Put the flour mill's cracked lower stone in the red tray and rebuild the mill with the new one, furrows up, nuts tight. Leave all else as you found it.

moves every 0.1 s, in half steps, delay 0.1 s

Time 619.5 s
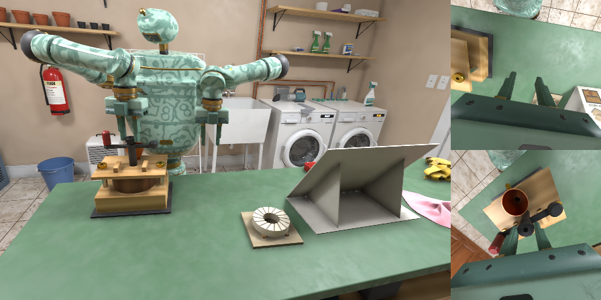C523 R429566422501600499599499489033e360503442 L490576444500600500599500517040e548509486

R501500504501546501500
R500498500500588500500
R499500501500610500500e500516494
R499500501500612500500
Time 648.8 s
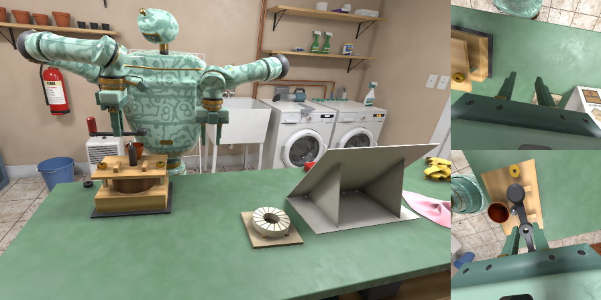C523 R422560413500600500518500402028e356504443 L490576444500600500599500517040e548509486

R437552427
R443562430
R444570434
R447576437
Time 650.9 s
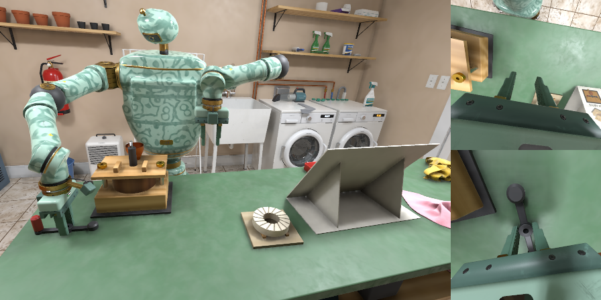C523 R395621381500600500518500402036e359541439 L489576443500600500599500516040e548508485

R500482500 L470492482500560500500
R500466500 L472494483500578500500
R499454501500502500496 L474496486500588500500
R499442501500514500500 L476496487499594499500
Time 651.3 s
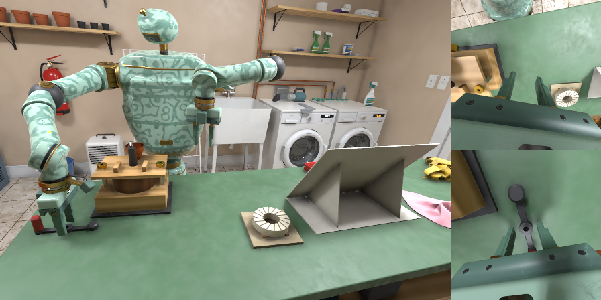C523 R395618380500600500518500402045e358539439 L483574440500600501598500478040e543510480

R500436503500528500500 L477496489499594499500
R501436507500548500500 L479496487500594500500
R503442508500566500500 L479496487500594500500
R503448511501578499500 L479496487497594500500
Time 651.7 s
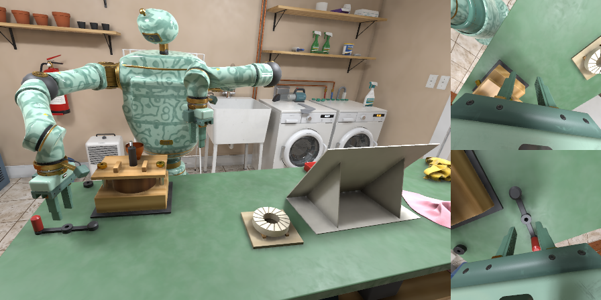C523 R395606381500600499498499400041e355532439 L478574437500600501561500421040e540516475

R506452514501582499500 L476496487497594500500
R506454517500584500500 L476498487500594500500
R506456517500586500500 L479498487500594500500
R507458521500584500500 L479498487499594499500
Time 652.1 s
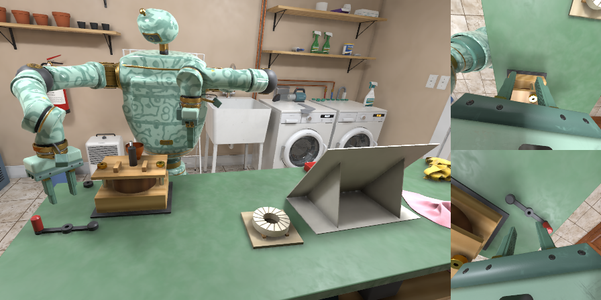C523 R396594384500600500436500423041e351526440 L473573434500600500488500401040e534523470

R509458525500584500500 L477496489499594499500e473536482
R510460530500586500500 L476496487500594500500
R512464531500586500500 L476498487500594500500
R513468532500586500500 L479500487500594500500
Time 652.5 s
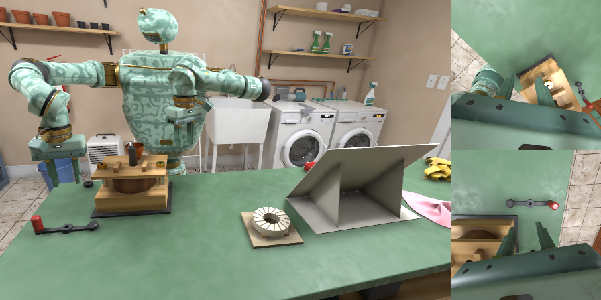C523 R398586389500600499403500475041e347522441 L468573431500600500427500431040e529530467

R514468534500586500500 L479498487497594500500
R514472537500584500500 L477498489497594500500
R516474541501586499500 L476500487500594500500e465538488
R515478542501586499500 L476500487500594500500e466532489
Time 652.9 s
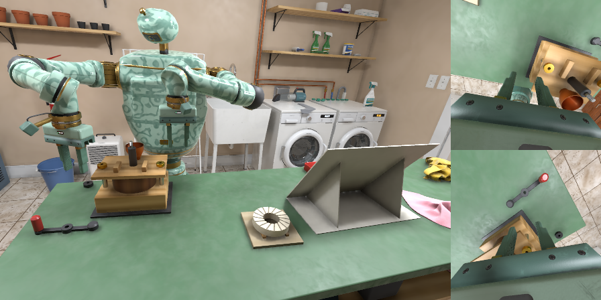C523 R401580395500600499404500529041e345521442 L464572428500600500401500485040e524535465

R516482544500584500500 L477502486500594500500e470520490
R519486549500576500500 L479502487499592499500e473508490
R522490555500564500500 L476502487499590499500e474502492
R520502551500540500500 L472504486499582501500e470506490
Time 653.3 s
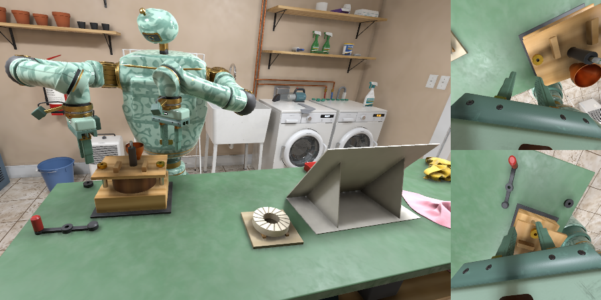C523 R404576405500600499437501578041e342521443 L459573425500600500414500551040e517540462

R515514542503520500500 L472510483499572501500e469510492
R509516525 L473520485500550500500e472512495
L479524487500526500500
R500502503500500500500 L489518494500510500500
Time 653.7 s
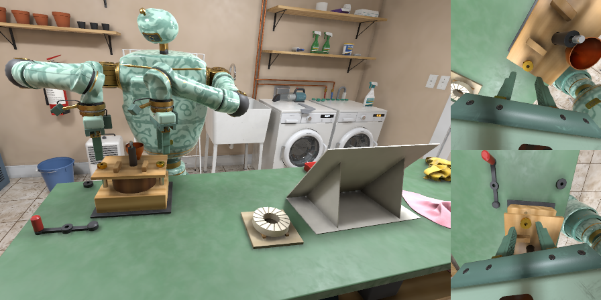C523 R408578413500600500454500589041e342523443 L453575422500600500450500587040e511541461

L496508499
L500502500497500500500
hold
hold
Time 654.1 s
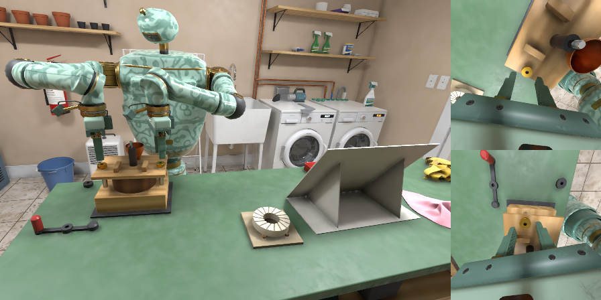C523 R408578413500600500454500589041e342524443 L451578421500600500454500589040e509543461

hold
R503510500 L500510503
R503522500 L499524504
R503534500 L499538504
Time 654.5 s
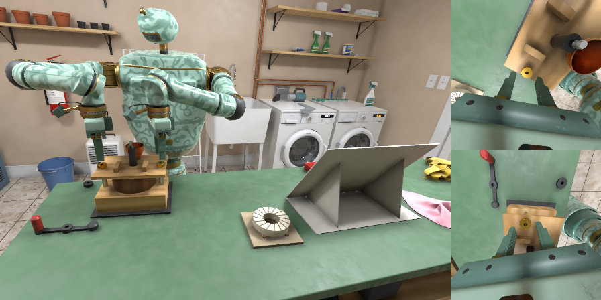C523 R408581413500600500454500589041e342525443 L451581421500600500454500589040e509545461

R503538500 L497544503
R501530501 L497534503
R500514500 L499516501
R500504500
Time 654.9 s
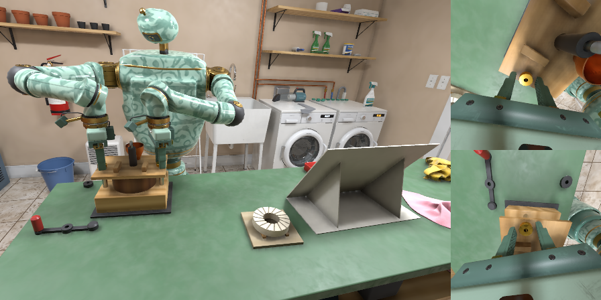C523 R408587413500600500454500589041e342528443 L451587422500600500454500589040e508551462

hold
hold
R500498503500500500460 L501500501500500500460
hold
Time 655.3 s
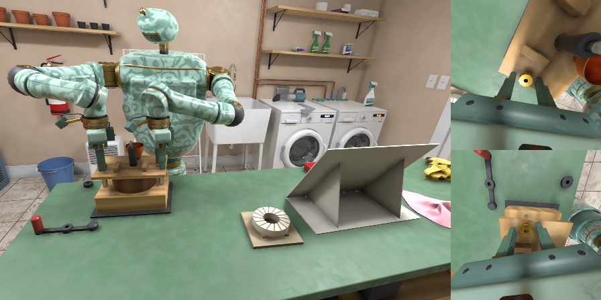C523 R408587413500600500454500589041e342528443 L451587422500600500454500589039e508551462

hold
hold
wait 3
R500498500500458500500 L499498501500456500500
R500498500500414500500 L499498501500412500500
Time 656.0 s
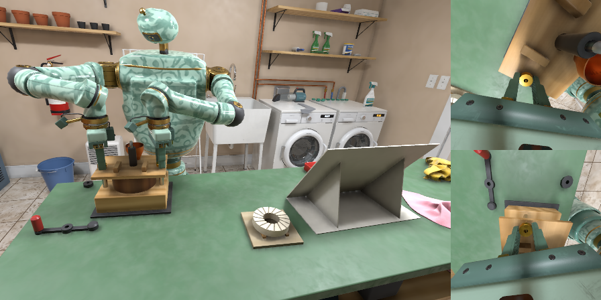C523 R408587413500600500452500588026e342528443 L451587422500600500452500588026e508551462

R500498500500392500500 L500498500500394500500
R500498500500392500500 L500498500500394500500
R499498501500392500500 L501498501500392500500
R499498501501392501500 L501498501500392500500e508474497
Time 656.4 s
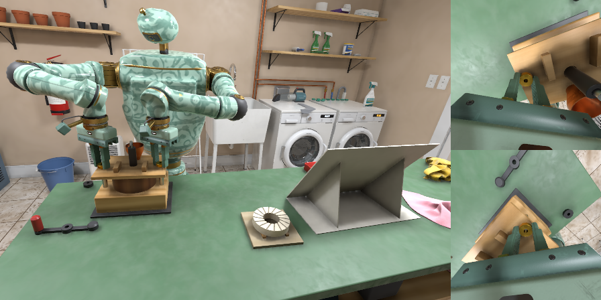C523 R408587413500600500404500530025e342525443 L451587422500600500405500530025e510545461

R499498501501392501500 L501498501500392500500
R499498501501392501500 L501498501500392500500
R499498501501392501500 L501498501500392500500
R499498501501394501500 L501498501500392500500
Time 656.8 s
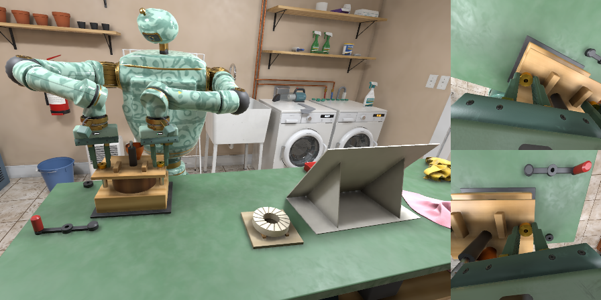C523 R408587413500600500417500444025e343521443 L451587422500600500417500444025e512537460

R499498501500394500500 L503498500500392500500
R499498501500392500500 L503498500499392501500
R499498501500392500500 L503498500499392501500
R499498501500392500500 L503498500500394500500
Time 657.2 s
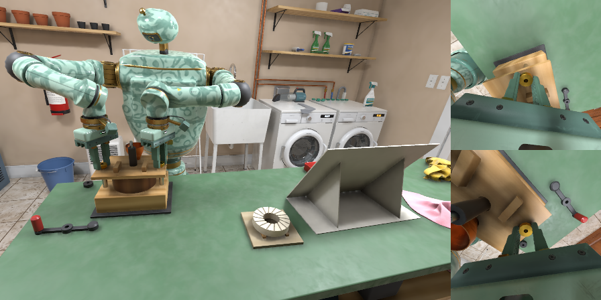C523 R408587413501600500481500402025e344518443 L451587422500600500481500402025e513530460

R499498501501392501500 L501496501500394500500
R497498500501392501500 L501496501500392500500
R497498500500392500500 L501496501500392500500
R497498500500392500500 L503496503500392500500
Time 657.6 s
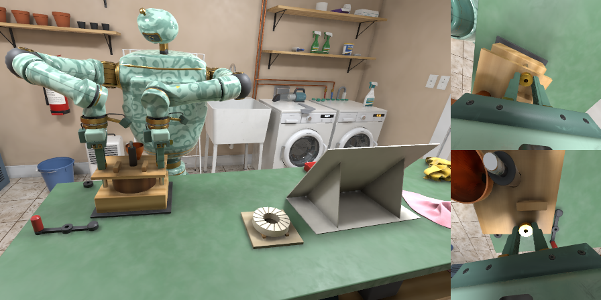C523 R408587413501600500556500417025e344515443 L451587422500600500556500417025e512523460

R497498500500392500500 L503496503500392500500
R497498500499394501500 L503496503500392500500
R497498500499394501500 L501496501501394501500
R497498500499400501515 L500496503501400501515
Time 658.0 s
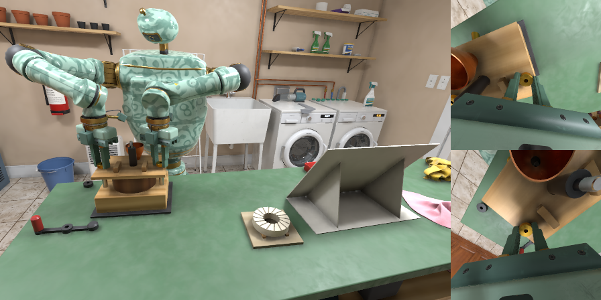C523 R408587413501600500596499472025e345514443 L451587421500600500596500472025e511518461

R497498500499436501500 L500494503500436500500
R499496501500484500500 L500494503500484500500
R501496501500542500500 L501496501500544500500
R500498500500588500500 L501500501500588500500
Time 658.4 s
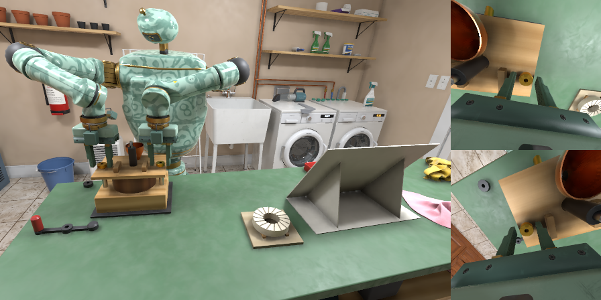C523 R408586413501600500600499497040e345512444 L451587422500600500600500497040e510514461

R500500500500610500500 L499500501500610500500
R499500501500614500500 L499500501501614499500
R501500501499614501500 L501500501501614499500
R501498501499612501500 L501500501500612500500
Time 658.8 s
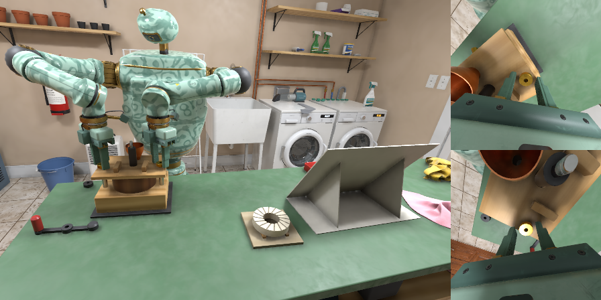C523 R408586413500600500573500432040e344514443 L451587422500600500573500432040e512520460

R501498501500612500500 L501500501499612499500
R499500501499614499500 L499500501499614499500
R499500501499614499500 L499500501500614500500
R500498503500612500500 L499500501500612500500
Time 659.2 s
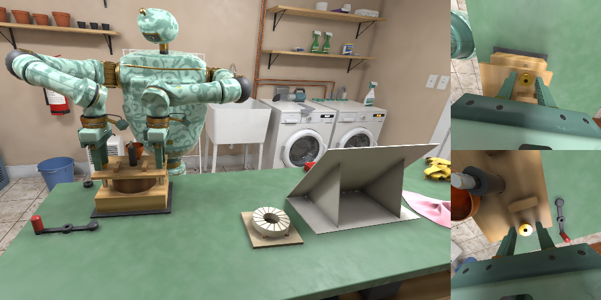C523 R408586413500600500489500401040e343518443 L451587422500600500489500401040e513530460

R501498501500614500500 L501500501500614500500
R500500500499614501500 L500498500499612499500
R500500500499612501500 L499498501499612499500
R500498500500612500500 L499500501500614500500
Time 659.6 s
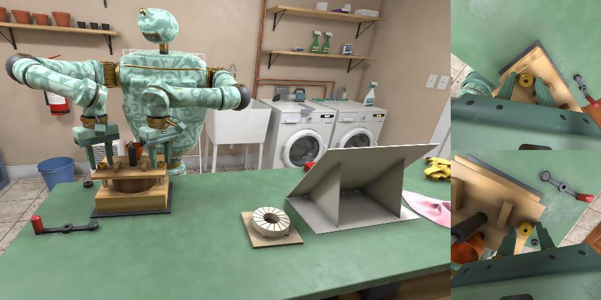C523 R408586413500600500426500433040e343520443 L451587422500600500426500432040e512535460

R501498501499614499500 L500500503500614500500
R500500503499614499500 L500500500500612500500
R500500503500612500500e501510499 L500500500500612500500
R500500500500612500500 L500500500500612500500
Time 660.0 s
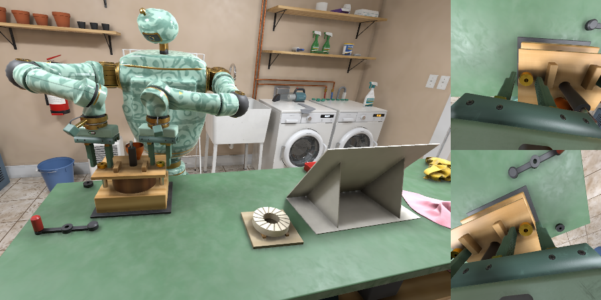C523 R408586413501600500400501509040e342524443 L451587422500600500400500509040e511541461

R500498500499614501500 L500500503499614501500
R500500503500614500500 L500500503499614501500e489538506
R501498501500612500500 L499500501499612499500
R500500500500604500460 L499500501499604499460
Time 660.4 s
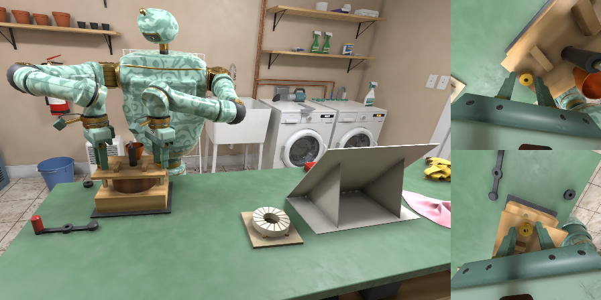C523 R408586413500600500448500585040e342528443 L451587422500600500448500585040e508550462

R500500500500568500500 L500500500500568500500
R500502503500518500500 L500502503500518500500
R501502501500458500500 L500502503500458500500
R501502501500410500500 L500502503500412500500e510480496
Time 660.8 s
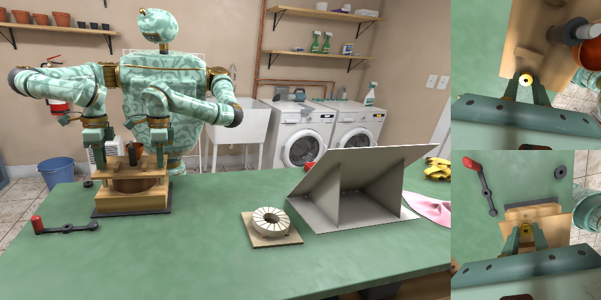C523 R408586413500600500464500593027e342529443 L451587422500600500464500593027e508551462

R501502501500390500500 L500502503500390500500
R501502501500384500500 L501502501501384501500
R500502503500384500500 L501500501501384501500
R500502503500384500500 L501500501501384501500
